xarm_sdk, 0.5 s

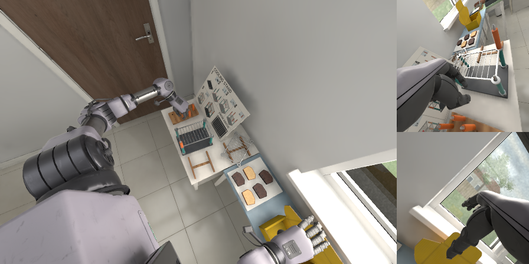R 426 -211 1128, 62 -24 -74, 75 -7 65, 96, tips 15 -12 123, 26 105 124, 5 106 125, -16 106 122, -40 102 103. L 378 497 958, 0 -2 -100, -47 88 -1, 8, tips 15 -30 124, 22 -63 125, 5 -43 74, -11 -40 66, -27 -38 59. Base. Head 55 65. Camera 195 50 1722, 24 35 -90, 82 -57 0
right.set_servo_cartesian([426.4, -211.0, 1128.3, 138.8, 8.0, 78.0])
right.set_gripper_position(850)
right.move_thumb(15.0, -12.1, 123.1)
right.move_index(25.9, 105.4, 124.4)
right.move_middle(5.0, 106.3, 125.3)
right.move_ring(-16.1, 106.2, 121.7)
right.move_little(-39.7, 102.0, 103.2)
left.set_servo_cartesian([377.9, 497.1, 957.7, -179.3, -0.6, -152.0])
left.set_gripper_position(70)
left.move_thumb(15.0, -30.3, 124.5)
left.move_index(21.9, -62.8, 125.3)
left.move_middle(5.0, -43.5, 74.2)
left.move_ring(-11.3, -40.0, 65.7)
left.move_little(-27.1, -37.9, 59.2)
base.move(0.0, 0.0, 0.0)
head.move(55.4, 64.6)

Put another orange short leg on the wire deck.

right.set_servo_cartesian([426.6, -211.0, 1128.2, 138.8, 7.9, 78.0])
left.set_servo_cartesian([424.3, 573.0, 909.8, -180.1, 0.2, -135.8])
left.set_gripper_position(71)
left.move_thumb(15.1, -30.3, 124.5)
left.move_index(22.2, -62.8, 125.3)
left.move_middle(5.0, -43.5, 74.3)
left.move_ring(-11.4, -40.0, 65.8)
left.move_little(-27.5, -38.2, 59.1)
base.move(0.2, 0.1, 0.0)
head.move(55.2, 64.6)
